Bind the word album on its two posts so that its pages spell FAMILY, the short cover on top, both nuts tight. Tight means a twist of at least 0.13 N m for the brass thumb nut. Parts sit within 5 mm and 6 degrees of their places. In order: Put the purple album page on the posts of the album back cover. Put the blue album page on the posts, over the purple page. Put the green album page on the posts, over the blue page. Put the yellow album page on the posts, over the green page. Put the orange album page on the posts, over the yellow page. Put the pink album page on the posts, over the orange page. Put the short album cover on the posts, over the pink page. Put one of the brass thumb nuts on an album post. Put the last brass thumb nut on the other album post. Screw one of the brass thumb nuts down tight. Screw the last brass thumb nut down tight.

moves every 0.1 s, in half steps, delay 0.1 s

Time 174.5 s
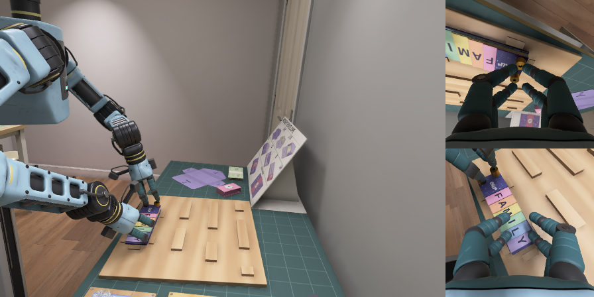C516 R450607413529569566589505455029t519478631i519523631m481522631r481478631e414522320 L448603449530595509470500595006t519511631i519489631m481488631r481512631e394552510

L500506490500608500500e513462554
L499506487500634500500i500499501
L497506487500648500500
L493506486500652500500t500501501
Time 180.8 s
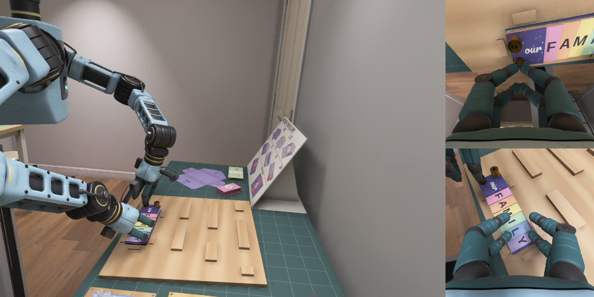C516 R450607413530569566589505455029t519478631i519523631m481523631r481478631e414522320 L440603449470595507479500402000t518507631i519491631m481495631r481505631e415525504

L508510512502624502500
Rm500505501 L510510510502626502500
L510510508502622502500
L511510506500612502500
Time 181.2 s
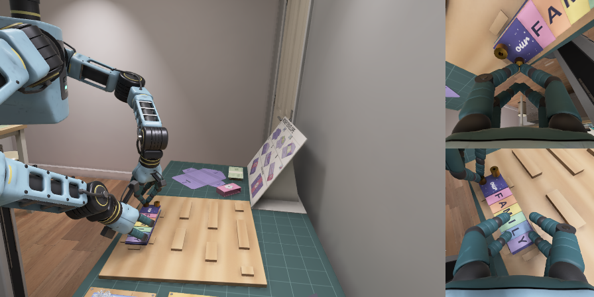C516 R450607413530569566589505455029t519478631i519523631m481523631r481478631e414522320 L442603451481595524423501436000t518507631i519491631m481495631r481505631e417522499

Rm500504501 L509510504500590502500
L507508504500562502500
L504508501502538502500
Rr500495500
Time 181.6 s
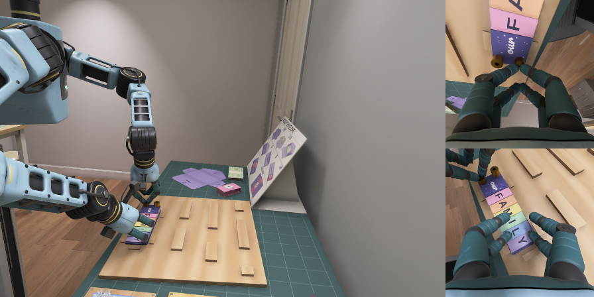C516 R450607413530569566589505455029t519478631i519523631m481523631r481478631e414522320 L444603452495595530401500484000t518507631i519491631m481495631r481505631e418519499

hold
hold
hold
Rr500496501 L502510500500514500500
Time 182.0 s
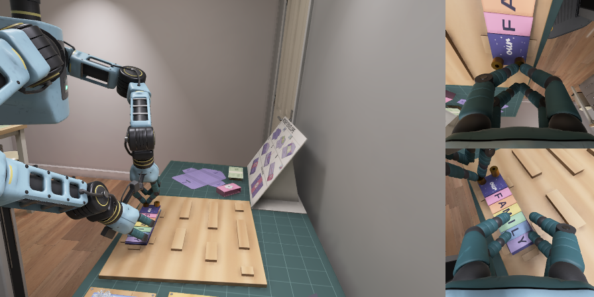C516 R450607413530569566589505455029t519478631i519523631m481522631r481477631e414522320 L444603452497595531400500491000t519508631i519491631m481495631r481505631e418518498

L504510501500530500500
L506510499500560500500e501496504
Rr500496502 L509510498502584500500
L511510496502602500500e501488513
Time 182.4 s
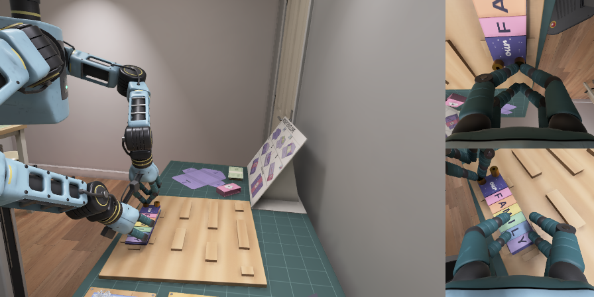C516 R450607413530569566589505455029t519478631i519523631m481523631r481477630e414523320 L445603452503595530401500510000t518508631i519491631m481495631r481505631e418517499

L511510496502608500500e497498522
Rm500504502 L510508494502602500500e497496524
L508508493502590500500e498492520
L505508495502568500500e499490512
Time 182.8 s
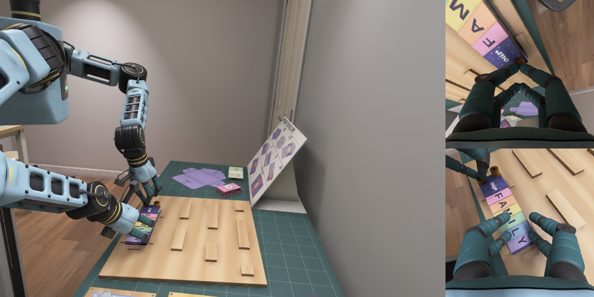C516 R450607413530569566589505455029t519478631i519523631m481523631r481477631e414522320 L447603451519595524421500562000t519508631i519491631m481495631r481505631e418515503

L503508495502544500500
L501510496500524500500
hold
L500510498500506500500
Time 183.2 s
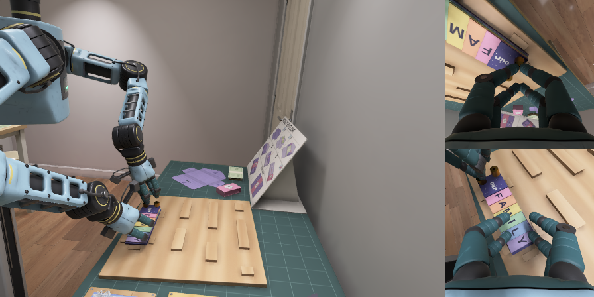C516 R450607413530569566589505455029t519478631i519523631m481523631r481477631e414522320 L447603451524595519438500579000t519507631i519491631m481495631r481505631e418513505

hold
hold
hold
L500508498500518500500
L501508496500536500500
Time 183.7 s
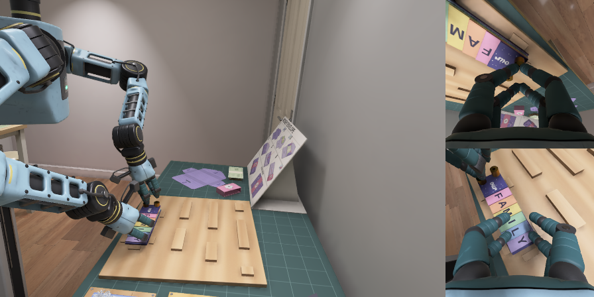C516 R450607413530569566589505455029t519478631i519523631m481523631r481477631e414522320 L447603451524595519439500580000t519507631i519491631m481495631r481505631e418513505

L502510492500570500500
L503510488500598500500
L501508486500612498500e505448505
L500508484500608498500e513400458
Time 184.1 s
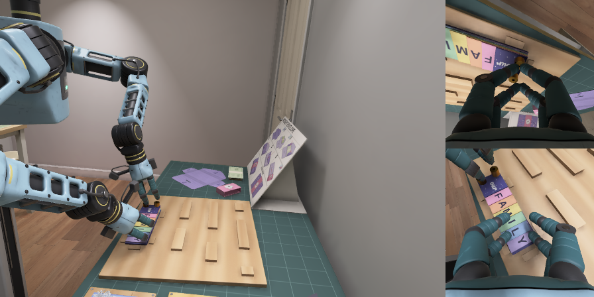C516 R450607413530569566589505455029t519478631i519523631m481523631r481477631e414522320 L448603449529595508473500596000t519507631i519491631m481495631r481505631e418510507

L499510487500582498500e515392432
L497510493502554500500e510412426
L498510498502528500500e503450449
Le501484476
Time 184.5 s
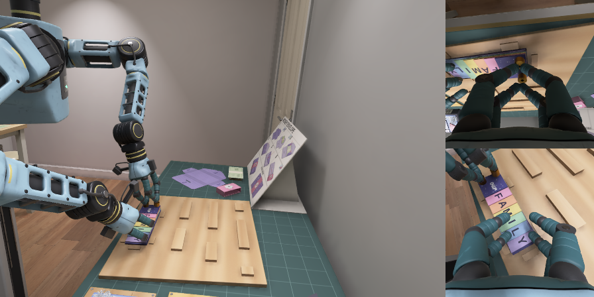C516 R450607413530569566589505455029t519478631i519523631m481523631r481477631e414522320 L448603447531595495516500599000t519508631i519492631m481495631r481505631e420495500

Rm500504501 L498510500500506500500
hold
hold
hold
Rr500496501 L498506500t499479488i500530481m500528481r500472481
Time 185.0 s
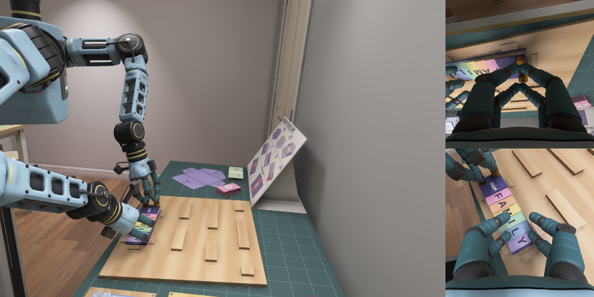C516 R450607413529569566589505455029t519478631i519523631m481523631r481477631e414522320 L448603447530595494519500598000t519508631i519492631m481495631r481505631e420492497

L498504500500500500500t499488494i500518490m500515491r500485491
L498502500t499500499i500503498m500499499r500501499
Rr500497501 L498500500t499504500i500497500m500493500r500507500
L498496502i500496500
L500492502t499503501i500495501
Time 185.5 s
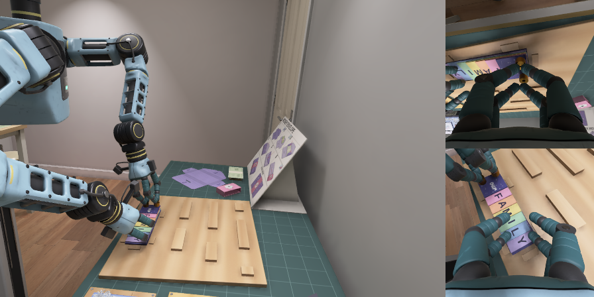C516 R450607413529569566589505455029t519478631i519523631m481522631r481477631e414522320 L448603447530595494519500598002t519510631i519492630m481491630r481509631e420492497

L501492504500498498500t500502500
L500494502500492500500t500501500i500499500e499506512
L499496504500474500500t500499500e500524518
L499496506500450500500t500499500e500546529
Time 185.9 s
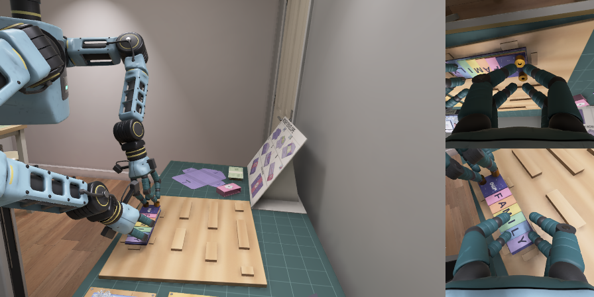C516 R450607413529569566589505455029t519478631i519523631m481522631r481477631e414522320 L448602447530595495516500599008t518512631i519488631m481488631r481512631e420491498

L500498510500418500500e501570533
L497500514500390500500e499580522
L495500515500372500500e495592513
Rr500498501 L493502515500364498500
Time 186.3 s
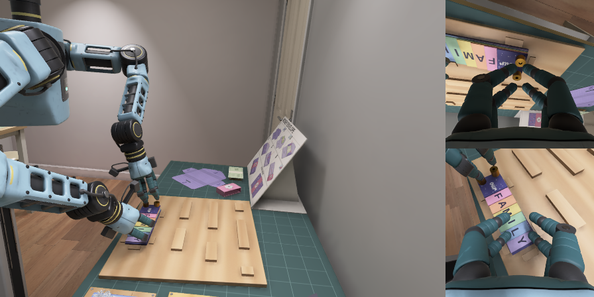C516 R450607413529569566589505455029t519478631i519523631m481522631r481477631e414522320 L448602449529595509471500596007t518512631i519488631m481488631r481512631e420500503

Rm500505502 L489500514500362498500
L487502512502362498500
L486500509500364500500
L485500505500368500500
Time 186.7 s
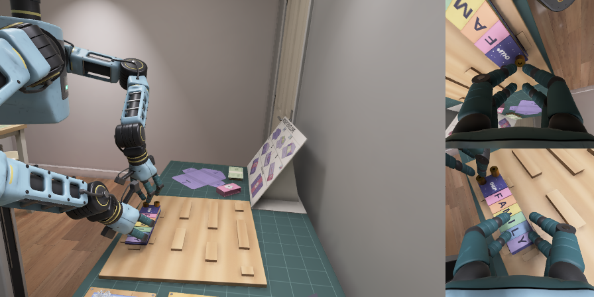C516 R450607413529569566589505455029t519478631i519523631m481522631r481477631e414522320 L446602452514595527412500547007t518512631i519488631m481488631r481512631e419511501

L487502503500392500500
L489506502500422500500
L494512501500456500500
L498518502
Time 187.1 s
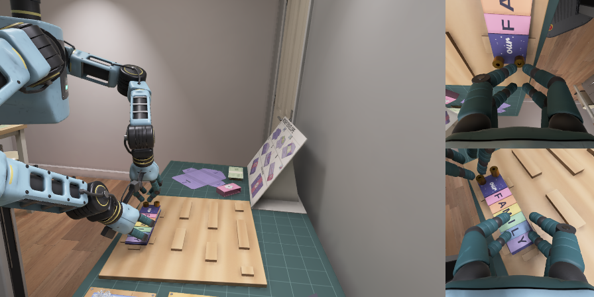C516 R450607413529569566589505455029t519478631i519523631m481522631r481477631e414522320 L444602452497595531400500491007t518512631i519488631m481488631r481512631e418517499

L500514502500492500500
hold
L500506502
hold
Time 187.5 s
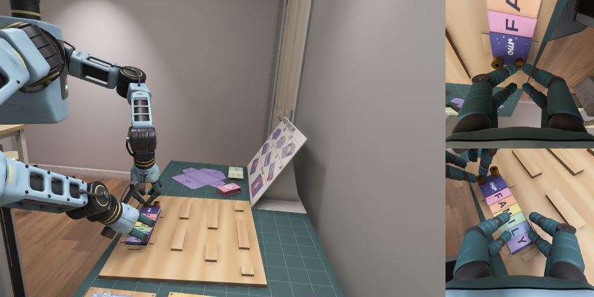C516 R450607413530569566589505455029t519478631i519523631m481522631r481477631e414522320 L444604452495595530401500484006t518512631i519489630m481488631r481512631e418518498

Rr500499501 Li500499501
Rm500505501
Lt500495500i500503501m500504500r500495500
hold
Lt500495500i500504501m500504500
Lt500494499i500505500m500504500r500495500
Rr500498500 Lm500504500
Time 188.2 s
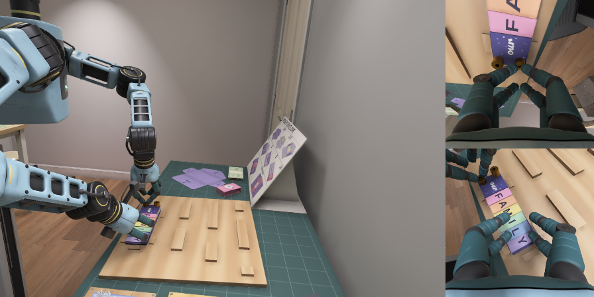C516 R450607413529569566589505455029t519478631i519523631m481523631r481478631e414522320 L444603452495595530401500484004t518509632i519490631m481491631r481508631e418518498

L500508502502502500500t501495498i500507497m500505498r500495498
Lt501487493i500519490m500517491r500483490
Lt501480488i500530481m500527482r500473481
L502508502500510500500t500478486i500532479m500529479r500471479
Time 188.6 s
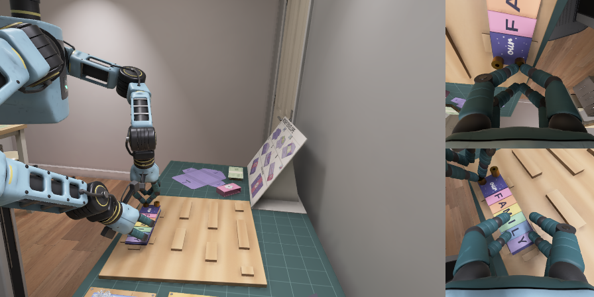C516 R450607413530569566589505455029t519478631i519523631m481523631r481477631e414522320 L444603452495595530401500485001t518508631i519491631m481494630r481505630e418518498

L502508502500526500500t500478487m500528480r500472480
L506508501500554500500
L510508500502588500500m500528481e500496510
Rm500504502r500498501 L513508499502610500500e498500520
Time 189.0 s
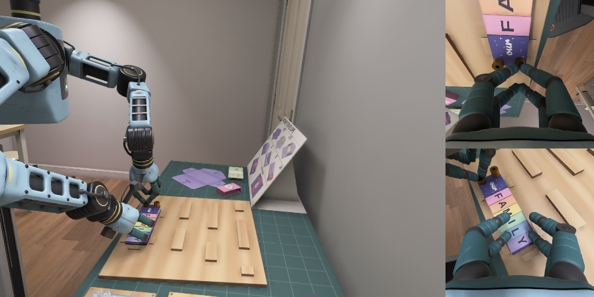C516 R450607413530569566589505455029t519478631i519523631m481523631r481477631e414522320 L444603452501595530400500501001t519508631i519491631m481495630r481504630e418517498

L513508497502616500500
L509508496502598500500
L507508497502570500500
Rr500498501 L504508499500542500500
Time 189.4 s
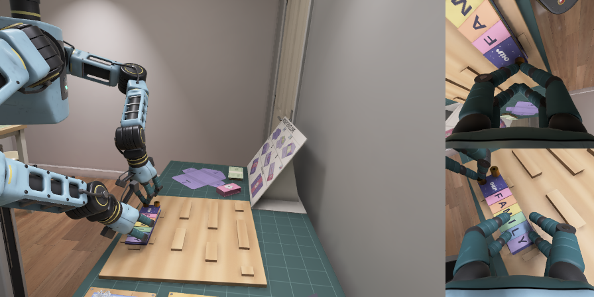C516 R450607413530569566589505455029t519478631i519523631m481523631r481477631e414522320 L446603451518595526417500555000t520508631i519491631m481495630r481504630e418516502

hold
hold
L500508500502506500500
hold
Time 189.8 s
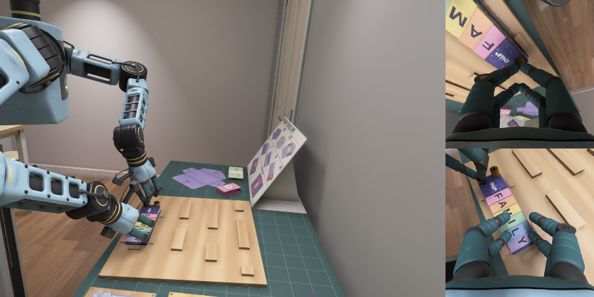C516 R450607413530569566589505455029t519478631i519523631m481523631r481477631e414522320 L447603451520595523424501565000t520508631i519491631m481495630r481504630e418514503

hold
L500506500t499478488i500531480r500473481
L500504500500502500500t499484491i500524486m500521487r500480487
L500502500t499495497i500510495m500506496r500495496
L500500500t499503500i500499500m500495501r500506501
L500496500t499504500i500497500m500494501r500506501
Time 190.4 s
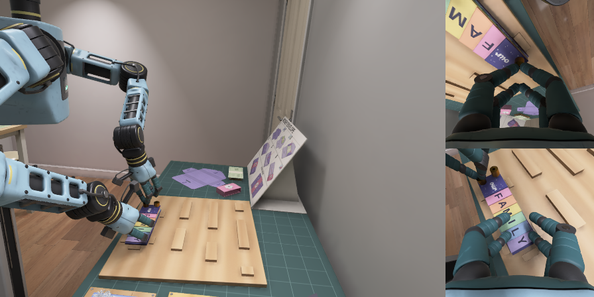C516 R450607413530569566589505455029t519478631i519523631m481523631r481477631e414522320 L447603451520595523424500565000t520508631i519491631m481494630r481505630e418514503

L500490500t499504501i500496501r500505501
Rr500499501 L500486502500498500500t499503501
L500482502500494500500t499501500
L500482502t499500500
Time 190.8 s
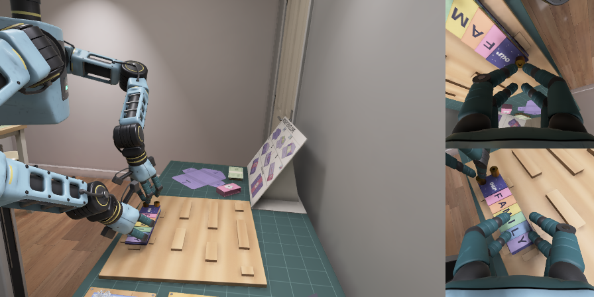C516 R450607413530569566589505455029t519478631i519523631m481522631r481477631e414522320 L447602451520595523424500565007t519512631i519489631m481489631r481511631e419513503

L500484502
L500490502
Li500500499
hold
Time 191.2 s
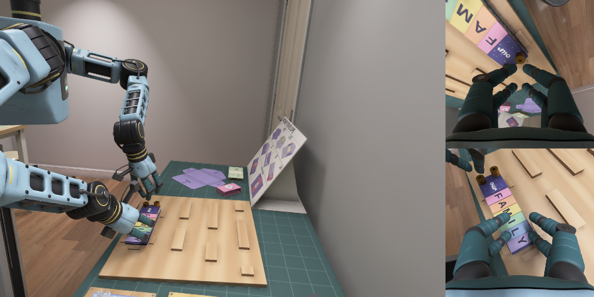C516 R450607413529569566589505455029t519478631i519523631m481523631r481477631e414522320 L447600451520595524423500564008t518512631i519488631m481489631r481511631e419512504

hold
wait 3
L498488502500490500500
L498478502500476500500
L495486503500442500500
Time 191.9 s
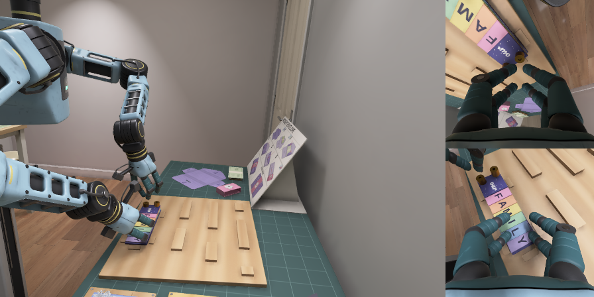C516 R450607413529569566589505455029t519478631i519523631m481523631r481477631e414522320 L447599451519595524421500562008t518512631i519488630m481489631r481511631e419512504

L493504505500408502500
L489514506500378502500
Rm500504501r500499500 L487512503500362500500
L485508501500352500500
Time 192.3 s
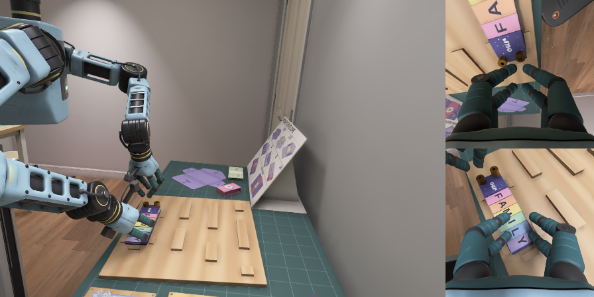C516 R450607413529569566589505455029t519478631i519523631m481523631r481477631e414522320 L445598452504595530401500515008t518512631i519488630m481489631r481511631e419515501

L488504497500348500500e489544495
L489502494500348500500e487542503
L494500490502348500500
L496500489502348500500
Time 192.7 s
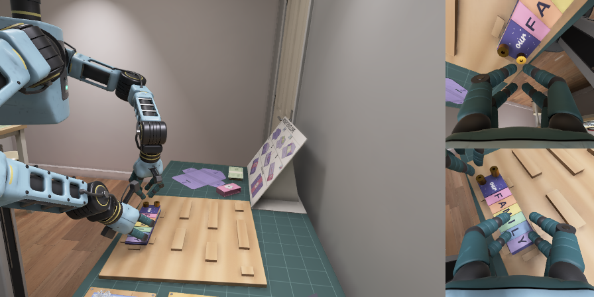C516 R450607413530569566589505455029t519478631i519523631m481523631r481477631e414522320 L443599451483595525417499444008t518512631i519488630m481489631r481511631e417522500

Rr500500501 L501500488500346500500
L503500486500346500500
L509500486500346500500
L512500484500348500500
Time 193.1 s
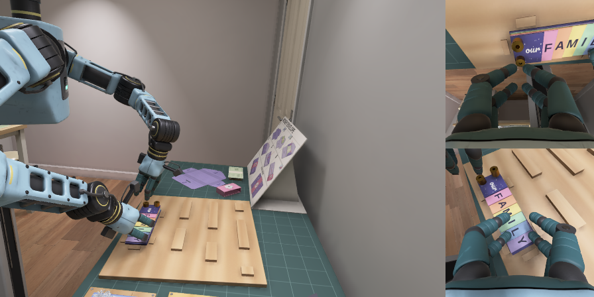C516 R450607413529569566589505455029t519478631i519523631m481523631r481477631e414522320 L443599448469595500499500400008t518512631i519488630m481489631r481511631e414526505

L518500485500348500500
Rm500504502 L519500488500346500500
L523500491500346500500
L524500493498346500500
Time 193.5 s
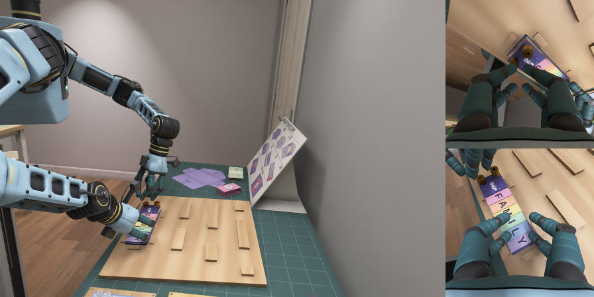C516 R450607413529569566589505455029t519478631i519523631m481523631r481477631e414522320 L446599445480595477575500434008t518512631i519488630m481489631r481511631e410530514

L525500497498346500500e462528541
L525500499498346500500
L524500503498346500500
L523500505498346500500
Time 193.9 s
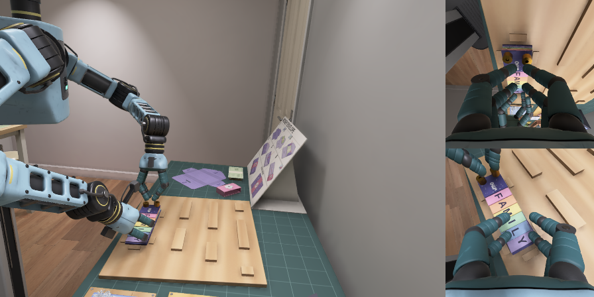C516 R450607413529569566589505455029t519478631i519523631m481523631r481477631e414522320 L451599445505595470599499514008t518512631i519488630m481489631r481511631e404534521

L523500509498346500500
L520498511498346500500
L517500514498346500500
L513500515500346500500
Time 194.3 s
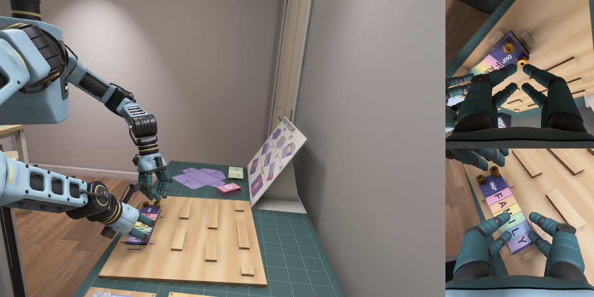C516 R450607413530569566589505455029t519478631i519523631m481523631r481477631e414522320 L455599446525595484554500584008t518512631i519488630m481488631r481511631e400540520

L509500516500350498500
L505500515500364498500
L503500513500386498500e481546426
L500500508500420500500e474546433
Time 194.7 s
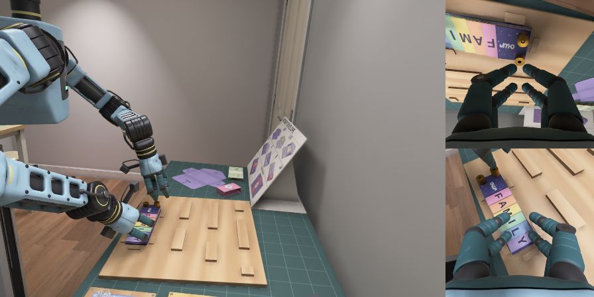C516 R450607413530569566589505455029t519478631i519523631m481523631r481477631e414522320 L456599449530595507477500597008t518512631i519488630m481488631r481511631e399547511

Rr500499500 L499500506502450500500e473540447
hold
Rm500504501 L497502503502490500500
hold
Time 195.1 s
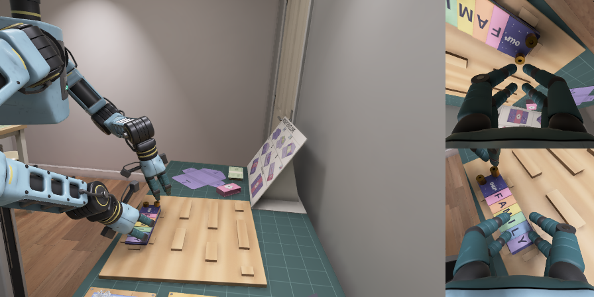C516 R450607413530569566589505455029t519478631i519523631m481523631r481477631e414522320 L456599450527595516450500586008t518512631i519488630m481488631r481511631e395553502

hold
hold
L500510500
L502520500
Rr500500501 L502526500
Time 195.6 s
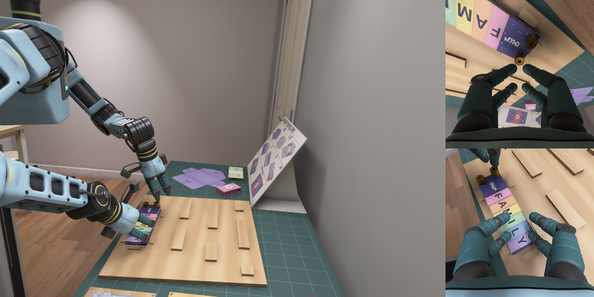C516 R450607413530569566589505455029t519478631i519523631m481523631r481477631e414522320 L456600450526595516449500586008t518512631i519488630m481488631r481511631e395554501

L500524502500504500500
L500516498498526500500
L501510496498556500500i500500501
L502506492500594500500
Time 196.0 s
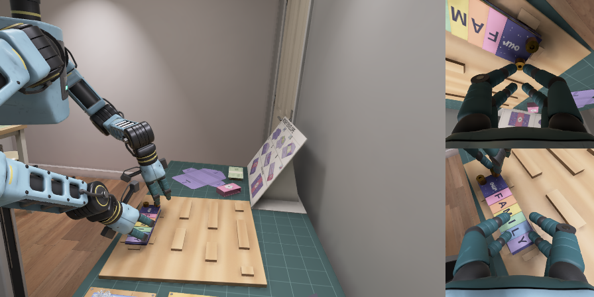C516 R450607413529569566589505455029t519478631i519523631m481523631r481478631e414522320 L456603450528595514455500589008t518512631i519488630m481488631r481511631e394554501

L502506490500624500500t501499500
L499506487500644500500
Rm500503502r500499500 L497506487500652500500i500501500
L493506486500656500500i500502500
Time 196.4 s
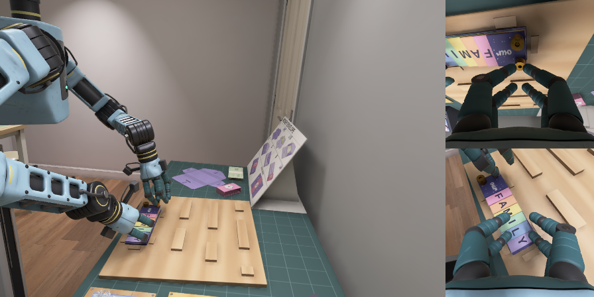C516 R450607413529569566589505455029t519478631i519523631m481523631r481478631e414522320 L457603447530595494520500598009t519512631i519487631m481488631r481511631e395550511

L490506490500656500500
L488506491498656502500t500499500
L485506495498656502500
L484506497498656502500t500498500
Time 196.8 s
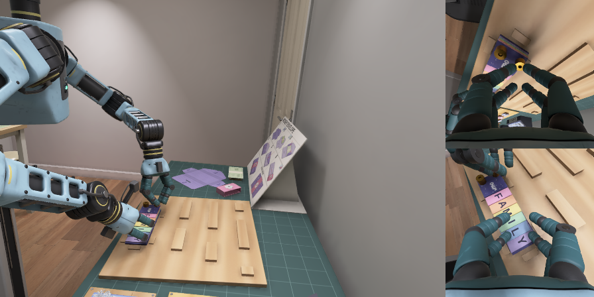C516 R450607413530569566589505455029t519478631i519523631m481523631r481477631e414522320 L455603445515595474588500548009t519512631i519487631m481488631r481511631e398543518

L484506500498656500500
L483506504498656502500i500503499
L484506507498656502500
L485506511498658502500
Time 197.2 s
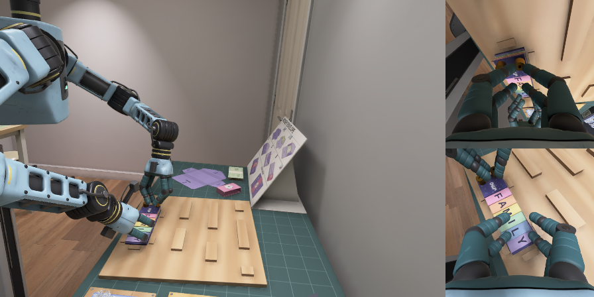C516 R450607413530569566589504455029t519478631i519523631m481523631r481477631e414523320 L452603445489596472593500464008t519512631i519487631m481488631r481511631e405537515

L487506513498656502500t499499500
L490506516500656502500
L492506517500656502500
Rr500500501 L498506518500658502500i500504499
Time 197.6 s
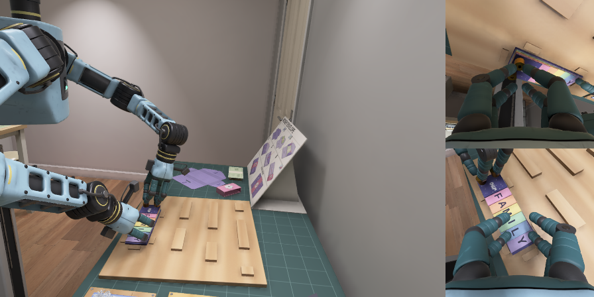C516 R450607413530569566589504455029t519478631i519523631m481522631r481477631e414523320 L449603447472595490533500406008t518511631i519487631m481488631r481511631e411532505

L500506518500658502500
Rm500504501 L504506517502656502500
L507506516502656502500t501499500
L511506515502656502500
